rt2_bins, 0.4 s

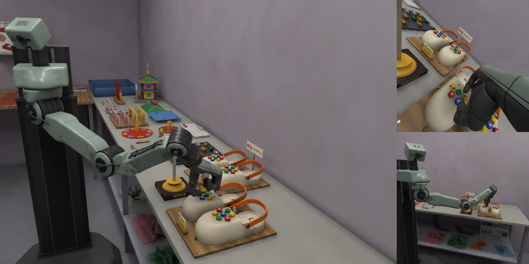R 598 518 101, 0 0 -100, -26 97 0, 14, tips 22 34 129, 23 81 130, 8 53 82, -13 50 72. Base. Camera 1472 121 667, -87 37 -33, 37 93 4

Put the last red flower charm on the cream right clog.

0 128 127 158 128 128 128 225 128 128 128 129 127 128 128 127 131 128 127 131 128 128 128
